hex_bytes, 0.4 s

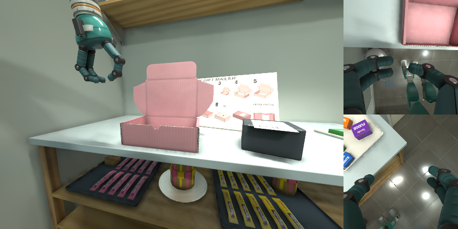R 680 -30 18, 35 89 27, 58 2 -82, 99, tips 0 -59 146, 12 58 147, -12 58 147. L -181 -45 325, 13 98 11, 97 -10 -24, 24, tips 0 21 130, 12 -20 131, -12 -20 131. Base. Head 14 8. Camera 945, 0 14 99, 100 0 0

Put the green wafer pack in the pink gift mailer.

80180480280980D81C2F78007D880780082C808800822807800800800800800800CFC800800800800800800800800800800800800800800
